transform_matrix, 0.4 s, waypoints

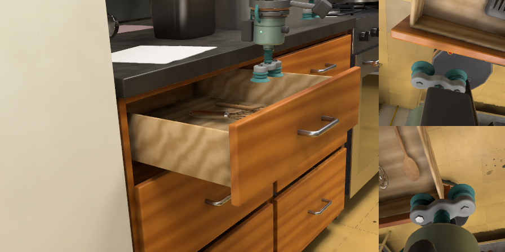R 614 -165 239, 0 0 -100, 0 -100 0, 40. L 478 283 184, 5 0 -100, 0 -100 0, 40. Camera 57 989 359, 62 -72 -30, -77 -64 -6
right matrix: 1.000 -0.001 0.000 0.614 -0.001 -1.000 0.000 -0.165 0.000 0.000 -1.000 0.239; gripper: 0.040
left matrix: 0.999 0.000 0.054 0.478 0.000 -1.000 0.002 0.283 0.054 -0.002 -0.999 0.184; gripper: 0.040

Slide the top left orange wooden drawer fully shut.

right matrix: 1.000 -0.001 0.000 0.613 -0.001 -1.000 0.000 -0.165 0.000 0.000 -1.000 0.239
left matrix: 0.886 -0.003 0.463 0.443 0.001 -1.000 -0.010 0.299 0.463 0.009 -0.886 0.094
